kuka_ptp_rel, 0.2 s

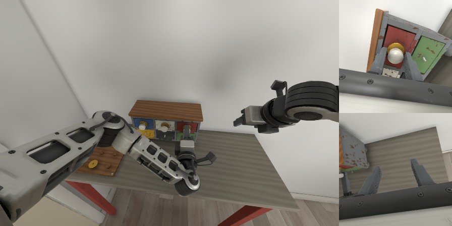R joints 121 56 -123 125 66 -62 -107, 472 -216 236, 56 2 -83, 5 -100 0, 62. L joints 71 5 -121 99 -18 -106 -147, 485 -6 147, 100 5 0, 0 -8 -100, 36. Torso joints 482. Base. Camera 125 14 527, 78 12 -62, 16 -99 0

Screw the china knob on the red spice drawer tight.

L: PTP_REL {A1 -4.90, A2 2.56, A3 5.11, A4 -0.02, A5 -6.65, A6 2.23, A7 17.58}
